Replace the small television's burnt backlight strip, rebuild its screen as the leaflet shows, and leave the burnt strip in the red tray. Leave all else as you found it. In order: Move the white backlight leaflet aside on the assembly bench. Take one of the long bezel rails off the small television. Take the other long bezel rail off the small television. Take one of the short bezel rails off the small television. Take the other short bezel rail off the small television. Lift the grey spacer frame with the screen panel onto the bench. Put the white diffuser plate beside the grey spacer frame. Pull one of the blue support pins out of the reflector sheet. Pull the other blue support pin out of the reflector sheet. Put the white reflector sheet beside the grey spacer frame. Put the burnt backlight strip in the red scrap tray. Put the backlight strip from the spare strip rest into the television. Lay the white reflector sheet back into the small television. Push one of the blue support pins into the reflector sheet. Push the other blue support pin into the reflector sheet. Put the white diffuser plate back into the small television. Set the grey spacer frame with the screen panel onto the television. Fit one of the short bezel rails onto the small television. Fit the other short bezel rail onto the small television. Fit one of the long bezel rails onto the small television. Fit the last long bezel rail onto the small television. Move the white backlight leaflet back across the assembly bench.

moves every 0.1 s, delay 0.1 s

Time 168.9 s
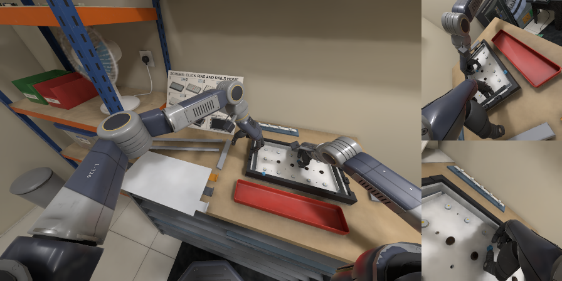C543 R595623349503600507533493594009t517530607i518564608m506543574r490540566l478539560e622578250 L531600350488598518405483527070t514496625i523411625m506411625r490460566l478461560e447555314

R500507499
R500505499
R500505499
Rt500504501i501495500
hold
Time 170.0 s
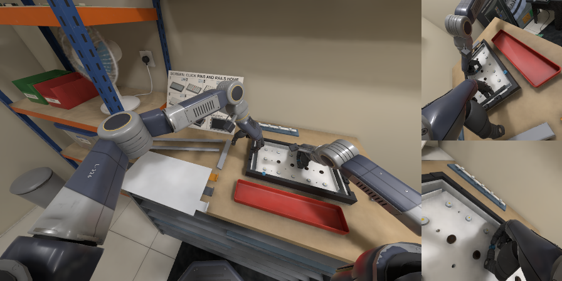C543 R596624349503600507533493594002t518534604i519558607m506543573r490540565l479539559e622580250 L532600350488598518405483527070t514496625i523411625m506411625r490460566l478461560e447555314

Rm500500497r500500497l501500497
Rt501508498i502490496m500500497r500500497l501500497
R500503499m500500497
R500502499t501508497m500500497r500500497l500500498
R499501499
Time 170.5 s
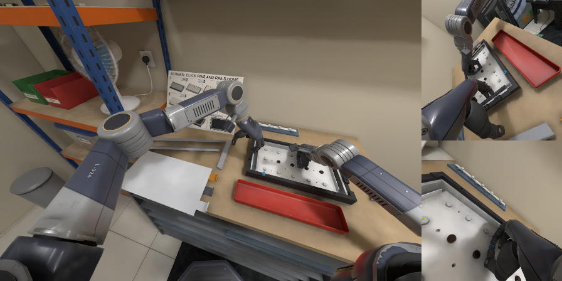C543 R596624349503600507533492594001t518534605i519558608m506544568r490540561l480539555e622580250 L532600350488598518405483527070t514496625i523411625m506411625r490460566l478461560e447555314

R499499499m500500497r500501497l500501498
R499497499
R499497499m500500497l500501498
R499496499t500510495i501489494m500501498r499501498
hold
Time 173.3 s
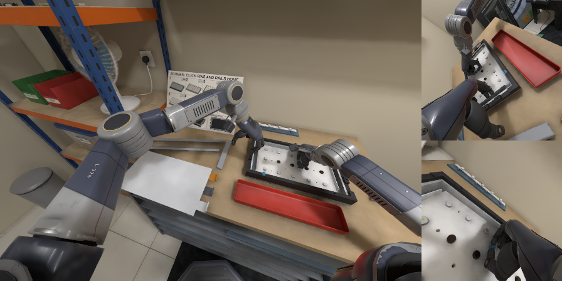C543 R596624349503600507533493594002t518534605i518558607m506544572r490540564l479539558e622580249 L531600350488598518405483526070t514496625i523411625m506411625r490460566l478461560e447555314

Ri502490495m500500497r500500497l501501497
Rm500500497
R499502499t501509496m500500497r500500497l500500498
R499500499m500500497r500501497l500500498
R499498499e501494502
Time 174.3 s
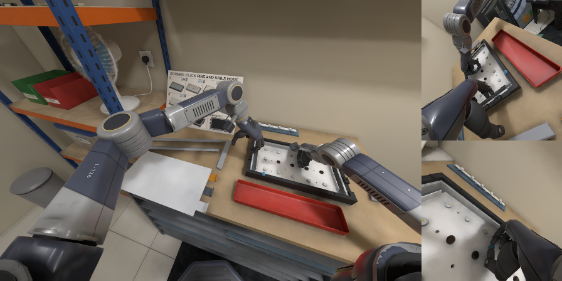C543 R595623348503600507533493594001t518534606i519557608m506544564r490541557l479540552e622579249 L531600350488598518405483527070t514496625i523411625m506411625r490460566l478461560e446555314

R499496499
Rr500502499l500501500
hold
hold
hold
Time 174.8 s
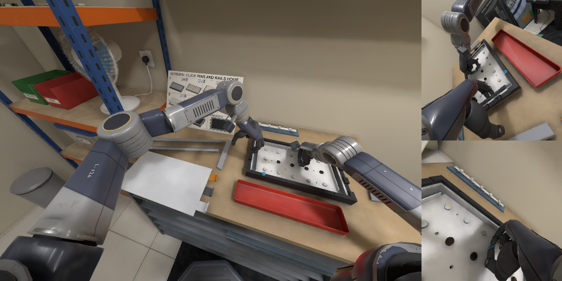C543 R595622349503600507533493594002t517534606i518557608m506545563r490543556l478542551e622578249 L531600350488598518405483527070t514496625i523411625m506411625r490460566l478461560e447555314

hold
Rt501510495i502490494
R499499499t501508496i502492495
R499495499t501507497i502493496
R500490499t501506498i501494497
R503484500t500505498i500495497
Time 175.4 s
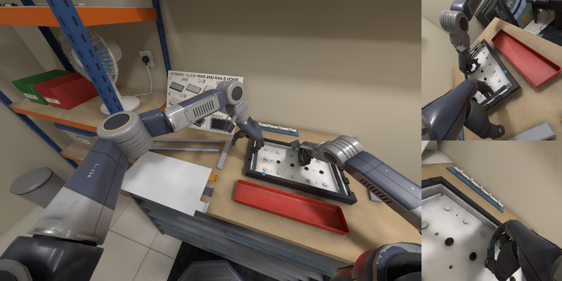C543 R595620349503600507533493594002t517534606i519557608m506545563r490543556l478542551e622578250 L531600350488598518405483527070t514496625i523411625m506411625r490460566l478461560e447555314

R509480503
R521484508t501504498i501496498m500500501r500499501l501499501e502487502
R532491512m500500502e502490500
R538496514r500499502e501495501
R540498515m500499502l500500501e500498504
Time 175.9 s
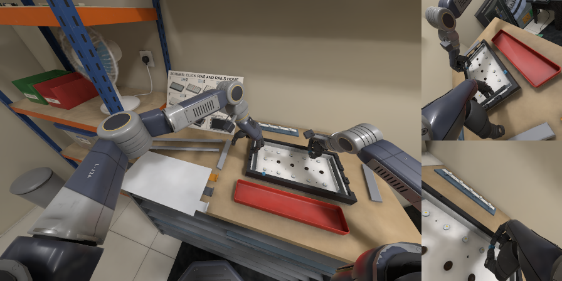C543 R607613353503600507533493594002t518534606i519557608m506545564r490542557l479541552e623572250 L531600350488598518405483526070t514496625i523411625m506411625r490460566l478461560e447555314

R537500514e499500508
R531502511r500500501l500500501e499500508
R520503507t500503499m500500501
R510503503l501499501
R503502500m500500501
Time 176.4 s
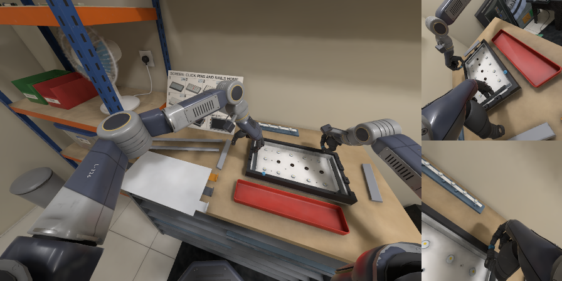C543 R623613359502600506533493594002t518534606i519557608m506544566r490542559l478541553e623572252 L531600350488598518405483526070t514496625i523411625m506411625r490460566l478461560e447555314

hold
hold
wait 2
R499501499
R499503499
R499504499
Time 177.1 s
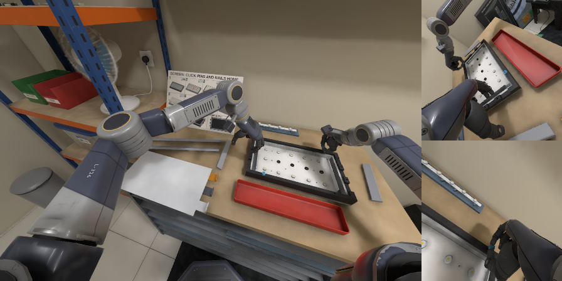C543 R624614359503600507533493594002t517534606i519557608m506544566r490542559l479540554e622573253 L531600350488598518405483527070t514496625i523411625m506411625r490460566l478461560e447555314

R499505499
R499505499
R499505499
R499504499
R499503499
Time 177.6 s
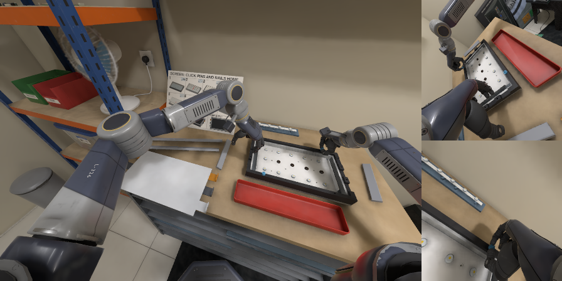C543 R623616359503600507533493594002t517534606i519557608m506544566r490542559l479540554e622574253 L531600350488598518405483527070t514496625i523411625m506411625r490460566l478461560e447555314

hold
hold
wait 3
Rt500502499i500498499
Rt499500500i500499500
Rt500498500i500502500
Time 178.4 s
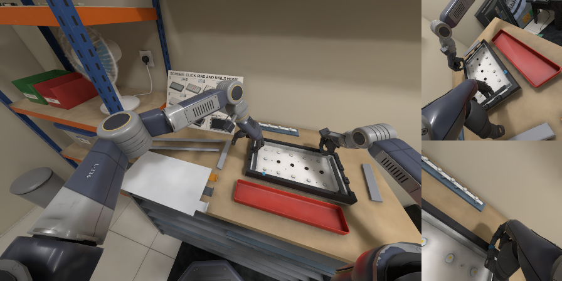C543 R623617359503600507533493594002t517534606i519558609m506544566r490542559l479540554e622575253 L531600350488598518405483527070t514496625i523411625m506411625r490460566l478461560e447555314

Rt500497500i500503500
Rt501495501i500504499
Rt500496500
Rt500499500i499504500m500500503r500500502l500500502
Ri499502500m500500505l500500503
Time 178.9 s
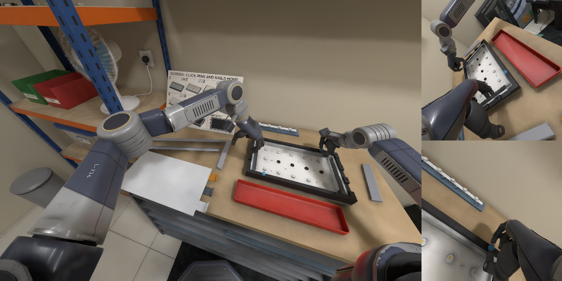C543 R623617359503600507533493594009t517529607i518562608m506544567r490542559l479540554e622575253 L531600350488598518405483527070t514496625i523411625m506411625r490460566l478461560e447555314

R499497499m500500506l500500503
R499492499t500501500r500500502l500500503
R499485498500498500500 L500500499
R499479496499495500500m500500502r500500502 L500501500
R500478493498491500500t499492500i499508499r500500502l500500501e502486499 L502501500
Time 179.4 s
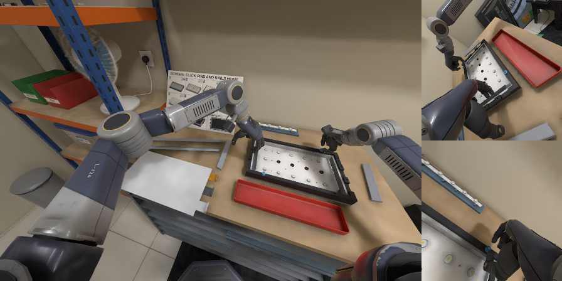C543 R623612359502600507531493595009t517530607i518564608m506544573r490542562l478540558e622573252 L532600350488598518405483527070t514496625i523411625m506411625r490460566l478461560e447555314

R500483490497487500500t498486502i498516502 L503501500501500501500
R501488488496484499500t497483510i497523514l500499501 L504502501
R501492488496483499500t499482516i499517516r500499501 L505502501500501501500
R500495488497483499500t500487513i500509510l501499501 L504502502500501501500
R499497487496482498500i500502503r500499501 L504501501
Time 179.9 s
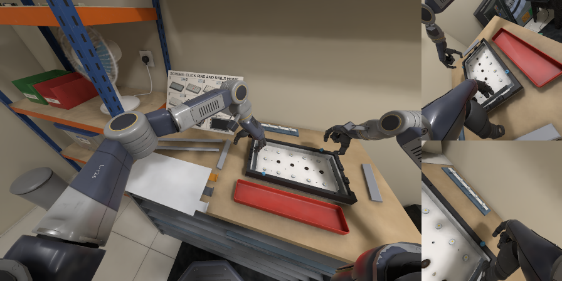C543 R624605354503600501504499600042t515509620i515589623m506544574r490541564l478539559e623569251 L534601351486597519406481527070t514496625i523411625m506411625r490460566l478461560e450555314

R500497487496482498500r500499501e500497501 L504502501501500501500
R500498487497483498500e500497501 L504502501
R500499487497483498500e500498501 L504502502501500501500
R500499487496482497500 L504502502
R500499488497482497500 L505501501
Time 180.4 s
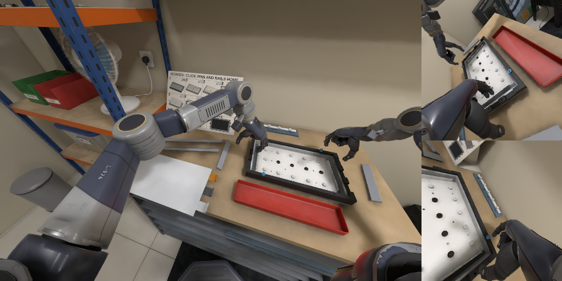C543 R625604347507600496472506596047t516505623i515589624m506544574r490540566l479539560e623569250 L537602353484597520406479527070t514496625i523411625m506411625r490460566l478461560e455555313

R500499488497483497500 L504501502500500501500
R499500487497483497500 L504502502
R499500487497482497500 L504502501501501501500
R499501486498482496500e500496501 L504502501501501501500
R500501487498483496500e500496500 L504501501
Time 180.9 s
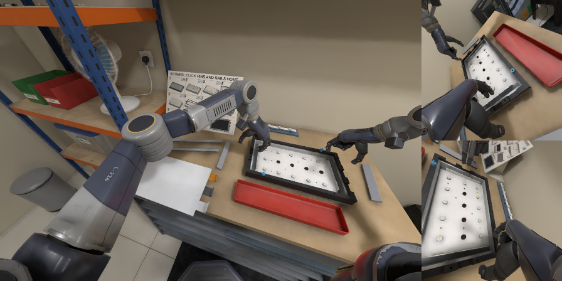C543 R625604341515599495442513580047t516505623i515589624m506544574r490540566l479539560e623569251 L539602354483596520407478528070t514496625i523411625m506411625r490460566l478461560e460555312

R500501486498483496500e500497501 L505501501501500501500
R500501487498483496500e500498502 L505501501
R500500487499483496500e500497500 L504501501
R499501486499483496500e501496500 L504502501500500501500
R499502486499483496500 L504502501
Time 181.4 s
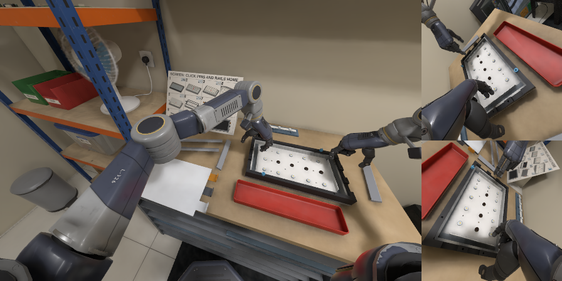C543 R626604334524597499421520557047t516505623i515589624m506544574r490540566l479539560e623568250 L542603356481596521407476528070t514496625i523411625m506411625r490460566l478461560e466555311

R500503487499483496500 L504504500
R500506490500486497500 L503507501501500500500
R499514492500491498500 L501514501
R499517495499495499500 L500516500
R499514498 L499514499
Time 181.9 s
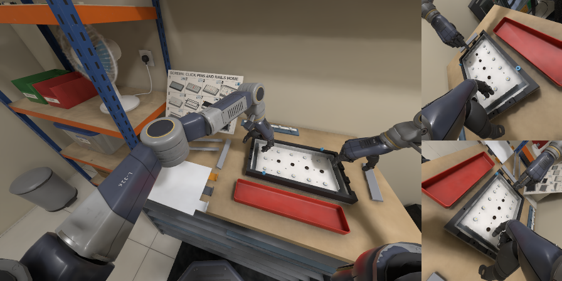C543 R626607329529596504410525536047t516505623i515589624m506544574r490540566l479539560e623568248 L544606357480596521407475528070t514496625i523411625m506411625r490460566l478461560e471556309

R499509499 L499510498
L499504498500500500500
R499501498 L499500498
hold
hold
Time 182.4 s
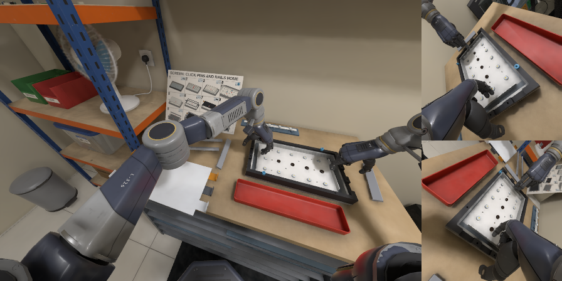C543 R626610329529596504410526535047t516505623i515589624m506544574r490540566l479539560e623570248 L545609357480596521407475528070t514496625i523411625m506411625r490460566l478461560e471558309

hold
R500505500 L498506499
R501510500 L498511499500500501500
R501513500500499500500e498504501 L498513499
R501512499e499501501 L498512498
R502508498 L496508499
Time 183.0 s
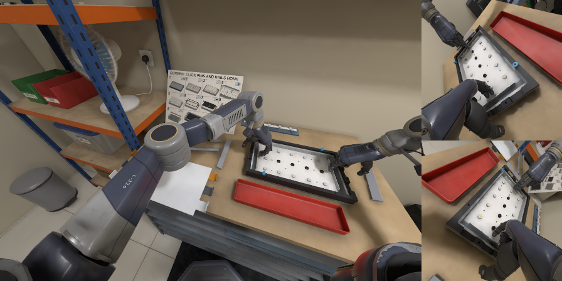C543 R627615329529596504410526535047t516505623i515589624m506544574r490540566l479539560e623573248 L544614357479596521408474528070t514496625i523411625m506411625r490460566l478461560e472560309

R503503497 L494504500
R503500498 L494500500
R502499498 L496500499
R501498498 L497499499
R500497498 L498497499
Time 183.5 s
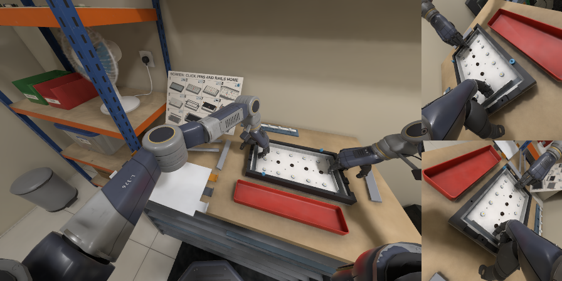C543 R629617329528596504410525534047t516505623i515590624m506544574r490540566l479539560e623574247 L543616358480596521408474528071t514496625i523410625m506410625r490460566l478461560e470562310

R499494499i501498500 L498494499
R499492499i501497500 L498493498m500501500
R499494499 L498494499
R499496499 L498496499
Ri500497500 Lm500502500
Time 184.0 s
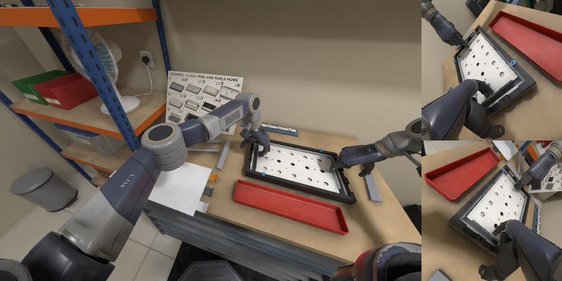C543 R629614328529596504410525534048t516505623i515591624m506544574r490540566l479539560e623572248 L543613358480596521408474528072t514496625i524410625m506410625r490460566l478461560e470561310

Ri500496500
Ri500496501 Li501502500
hold
hold
R500495499i500496500 L498495499m500502500
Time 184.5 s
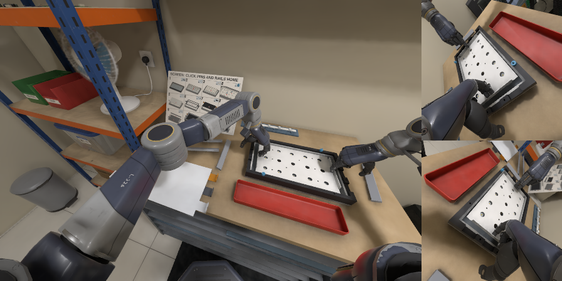C543 R629614328529596504410525534047t516505623i515590624m506544574r490540566l479539560e623572248 L543613358480596521408474528071t514496625i524410625m506410625r490460566l478461560e470560310

R499488498 L498488499
R497480498i500495500 L496480498i499503501
R492475497 L491476497m500503500
R480478496e501489498 L478479496
R467486495e501492494 L465486494e458491510
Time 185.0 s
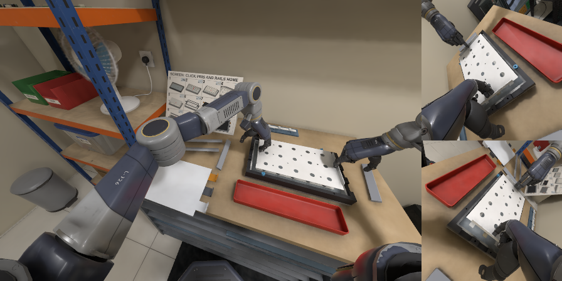C543 R626605328529596504410525535047t516505623i515590624m506544574r490540566l479539560e623569248 L540604357480596521408474528071t514496625i524410626m506410625r490460566l478461560e468557310

R455493493e501498493 L453492493e447494510
R448496491e500502494 L447497492i500503500e442498505
R447497490i500495500e500502496 L445498490e443500501
R447498489500500500500e500500499 L445497489i500503499e447499497
R447497488e500499503 L445497488e449499493
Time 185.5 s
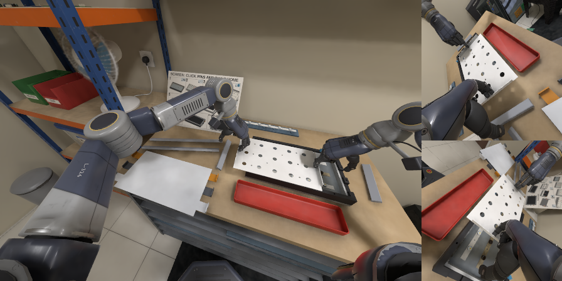C543 R601601324529596504410526534047t516505623i515590624m506544574r490540566l479539560e624568245 L515600354480595522408474528071t514496625i524411626m506410625r490460566l478461560e440555314

R446496487e500497507 L445497488e450501489
R446496488e500494511 L444496488e451501485
R447496488e499491515 L444496487e454501482
R447495487e499490519 L445496487e456500479
R447495486i501494501e496489524 L446495487e461500478
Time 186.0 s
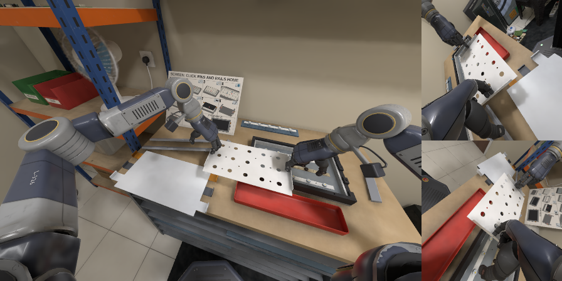C543 R573599319529596505410526534047t516505623i515590624m506544574r490540566l479539560e624565249 L487598348480596522407474528071t514496625i524410625m506410625r490460566l478461560e413555307

R447496487e495486530 L445495487i499503501e462501475
R446496487e492483535 L445496487e464501473
R446496488i500493500e489480539 L445497488e466502471
R446497489e484479543 L445497489e469503471
R447499490i500493500e478478547 L445498490e473503469
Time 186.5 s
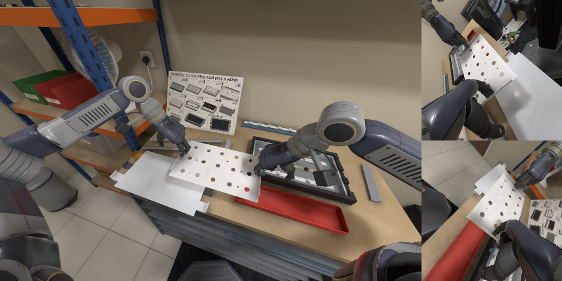C543 R544596313529596505410526534047t516505623i515590624m506544574r490540566l479539560e621557265 L458595342480596522407474528071t514496625i523410626m506410625r490460566l478461560e392556293

R447500491e471488552 L445500492e476504472
R446503493e464496555 L445503495i500504500e480505474
R446506496 L445505498m499504500e485505477
R448510501 L446509502500499501500e488505480
R450515505 L448514506i500504500e492506486
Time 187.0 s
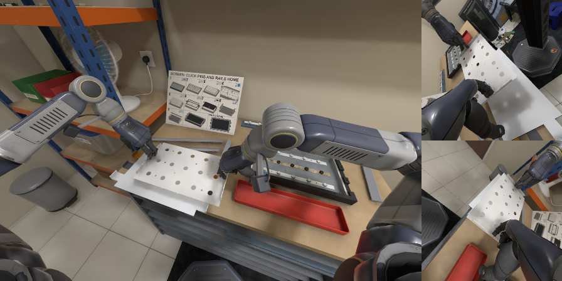C543 R515596310529596504410526534047t516505623i515589624m506544574r490540566l479539560e604550293 L429595339480596521407475528071t514496625i523411625m506410625r490460566l478461560e380559277

R454521509 L452520509e495508493
R461525511 L459525512m500503499
R474531509 L472530510
R487535505 L484533506
R496531501 L493529502i501503500m501503500e501511501
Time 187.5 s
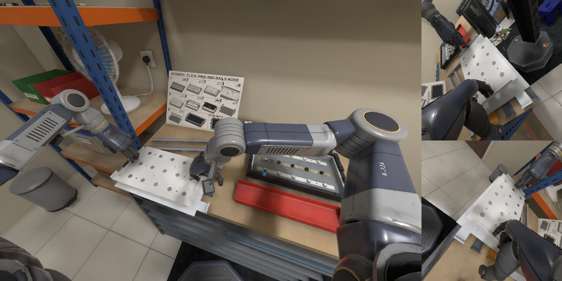C543 R495609316529596504410526534047t516505623i515590624m506544574r490540566l479539560e583551309 L409608344480596521407475527071t514496625i523411625m506411625r490460566l478461560e378565272

R500525498501499500500 L498523500e501508501
R502516498 L499515499e501506501
R502509498 L500508499e501503502
R500504499i500493500 L502502499e500498501
R499501499 L504499499i499504501e500497501
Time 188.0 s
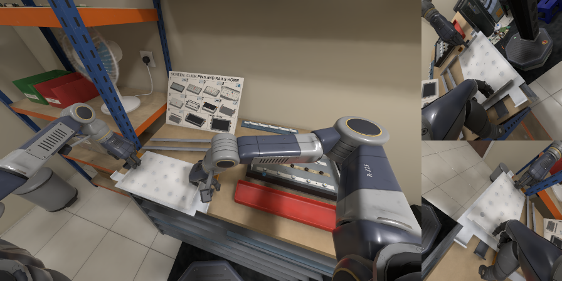C543 R494618316529596505409526534047t516505623i515589624m506544574r490540566l479539560e581557310 L408618345480596521407474528071t514496625i524410625m507411625r490460566l478461560e378570272

R497497500 L505496498e501499503
R496496500 L506494497e501498503
R498497499 L505496498m499501501e501497503
R500499499i500503500 Li500499500m500498501
Ri500505500 L502500499i500497499
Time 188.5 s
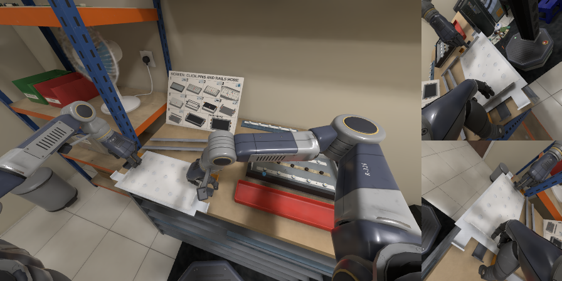C543 R492617317529595505410526534044t516505623i515583624m506544574r490540566l479539560e579556311 L410615344479595521407474527068t514496625i524414626m506413625r490460566l478461560e377569272

Ri500506500 Lm500498500
hold
hold
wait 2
R502501499 L503500499
hold
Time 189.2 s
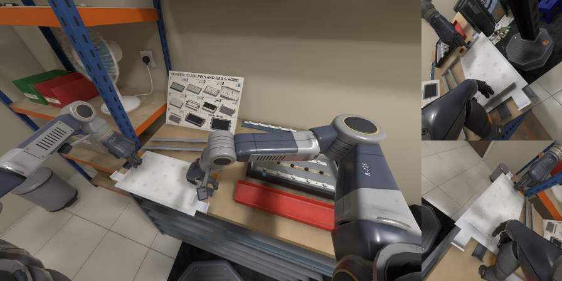C543 R492616317529595505410526534047t516505623i515589624m506544574r490540566l479539560e579556311 L410615344479596521407474527070t514496625i524411625m506411626r490460566l478461560e377569272

hold
R501501499
hold
L501500499
L501498499
L501494499
L501490499
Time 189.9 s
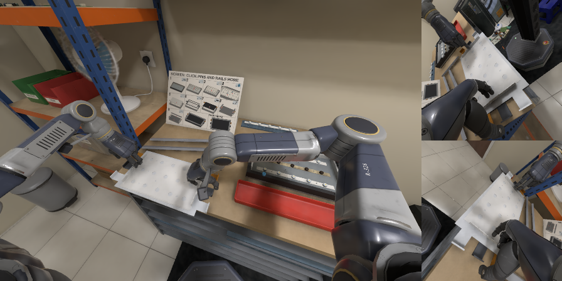C543 R493617317529595505410526534047t516505623i515589624m506544574r490540566l479539560e580556311 L410615344479596521407474527070t514496625i524411625m506411626r490460566l478461560e378569272

L501488499
L501489499
L501491499
L501495499
hold
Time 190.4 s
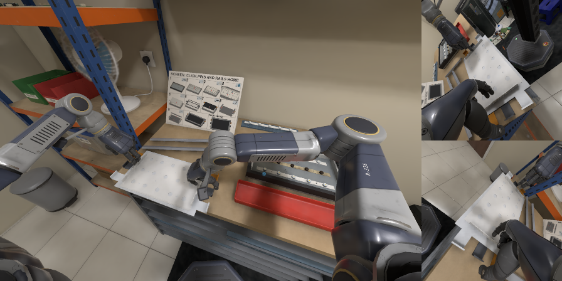C543 R493617317529595505410526534047t516505623i515589624m506544574r490540566l479539560e580556311 L410609344479595521407474527070t514496625i524411625m506411626r490460566l478461560e377567272

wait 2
Lt500501500i499497501m500504499
Lt501506500i497492501m499519491
Lt501511500i494488500m499540471
Lt500514499i493488498m500539456
Lt500510498m501523464
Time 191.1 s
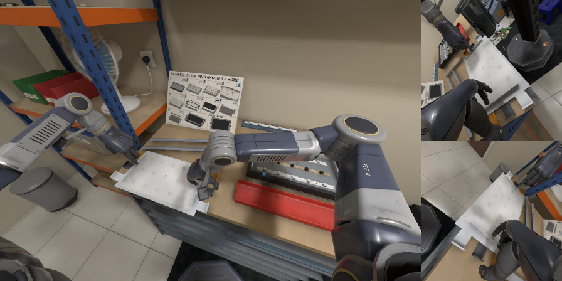C543 R493617317529595505410526534047t516505623i515589624m506544574r490540566l479539560e580556311 L410609344479596521407474527069t515505625i519400626m504443607r490460566l478461560e378566272

Li497496499m501507481
Lm500502493
Lm500500495
hold
hold
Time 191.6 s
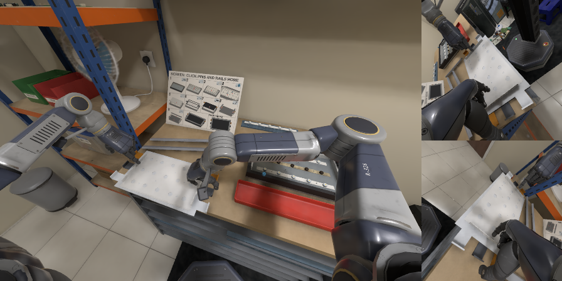C543 R493617317529595505410526534047t516505623i515589624m506544574r490540566l479539560e580556311 L410609344479596521407474527071t515512623i515396624m506457576r490460566l478461560e378566272

hold
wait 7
R501496499
R502490499 L503500499
R508485499 L512500497500500499500
R516484500t500501498i500497495 L523500495500499499500t500491501i500504501e501499502
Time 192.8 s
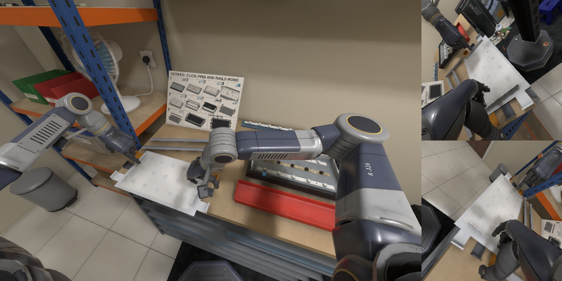C543 R493614317529595505410526534047t516505623i515589624m506544574r490540566l479539560e580555311 L411609344479596521407474527071t515512623i515396624m506456575r490460566l478461560e378566272

R526488501500500501500t500507492i501488483 L537500493500499499500t500484501i500512501e503499506
R534494501t500511484 L547500492500499498500t500484498i500512501e505502509
R539497502500501501500t500511486i501492490 L552500493499498497500t500487492i500509499e508503514
R541498503 L553501495499498497500t501487483i500509489e509501516
R542499503t500502497i500498500 L553501496500498497500t501490486i500511484e513501521
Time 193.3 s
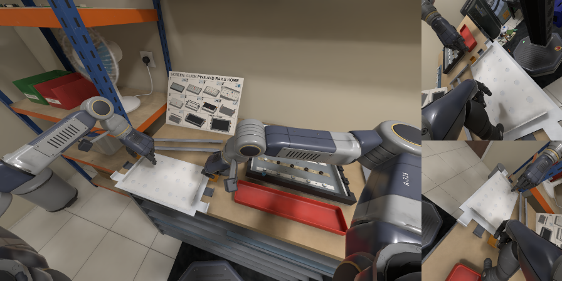C543 R509609318528596505409524535028t516517608i516576608m506544574r490540566l479539560e594554302 L434609341482596520406478525044t515492619i515411625m506456575r490460566l478461560e379568276

R542499504500500500500t500502499 L553500497500498497500t501489490i501510484e514502521
R543498505t501504499i501497499m500500498r500500499l500500499 L553500497500498496500t500489496i501509491e517501523
R544498504500500501500t500501500i500499500m499500500r500500501 L553501498500498496500t501489499i502510497e519499524
R544498504r500500501l500501500 L552501499500498497500t501492500i502511500e520499524
R544499505t500499500m500500501l500500501e521507462 L552500499500498497500t500503500i500501500m500500499e524500525
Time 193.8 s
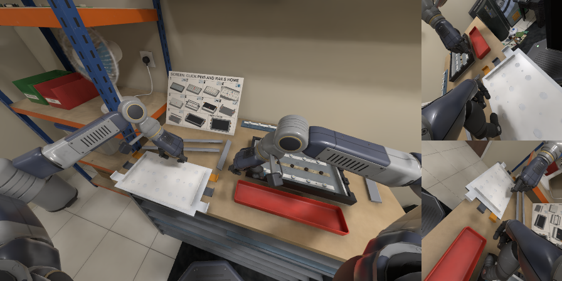C543 R532607321526596506409523535023t516520606i517573607m506544574r490540566l479539559e613558283 L463609340487597518404483521017t517475606i517429608m506456575r490460566l478461560e388568288

R544498506500501500500i500501500 L552500499500498496500t500500499i500502499m500500497r500500498l501500498e525498524
R544498506 L552500500501498496500t500501500i500503500m501500500r500500501l501500500
R545499506500500500500 L552501500501498497500t500498500m500500501r500500501
R545498506e508506471 L552500500500498496500i500501500r500500501l500500501e532499522
R545498506500501501500e506505474 L552501500500498496500t500495499i500504499m500500499r500500499l500500499e533496520
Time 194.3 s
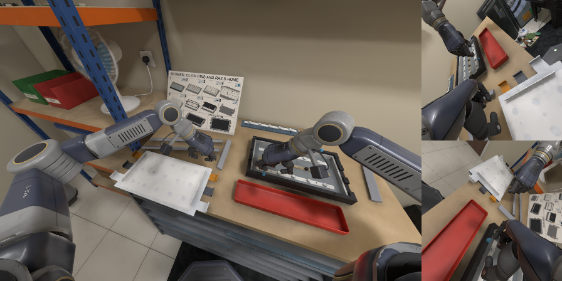C543 R557606324525597506409522535025t516519606i516575608m506544574r490540566l479539560e622563263 L491609340491598518402488518014t517474606i517434608m506456574r490460566l479461559e402567301

R545498505e504505478 L551501501501498497500t500498500i500501500m500501500r500501500l499500500
R545498505e503504482 L551500501501498497500t500499499i500503499m500500499r500500499l500500499
R545498505501500500500e502501484 L551500501500498496500t501496499i501505498m500500498r500499498l500499498
R545498504 L551500501500498496500t500500501i500499500m500500501r500499500l501500501
R545497503 L551500502501497496500t500500501r500500501
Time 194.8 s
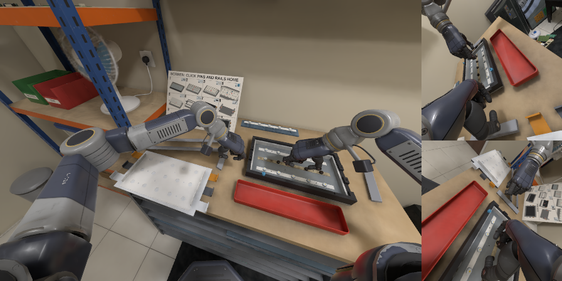C543 R582605327524597506409520536025t516519606i516575608m506544574r490540566l479539560e624567250 L520609341496598517401494514007t518470605i518438606m506457572r490459564l478460558e422565311

R544498502500500500500e501499492 L551501502501497496500t500502501m500500502l500500501
R545498501e501497494 L551500501501498496500e545498504
R545497500500501500500e500498497 L551499501501498496500e546496502
R545497498e500498498 L551499502501498496500e546497498
R546498496500500500500e500497500 L550501502501498496500e548500495
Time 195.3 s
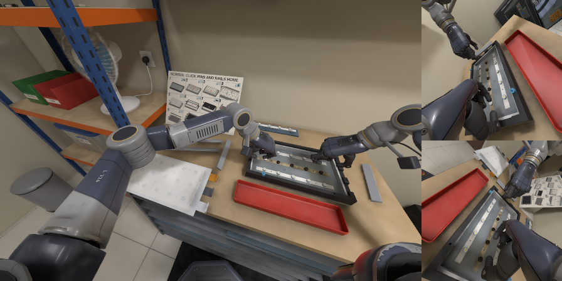C543 R607603329523597506409519537025t516519606i516575608m506544574r490540566l479539560e624567245 L549609342502598518400500509010t518471607i518435607m506457574r490460566l478461559e446565314

R546497496500500500500e500495503 L551500502501498496500e551499491
R545497495e500494504 L551500502501498496500
R544497493501501500500e500495504 L550500502501497496500
R540498493e500493505 L544504502501498497500
R533499493500500500500 L537509501501498497500
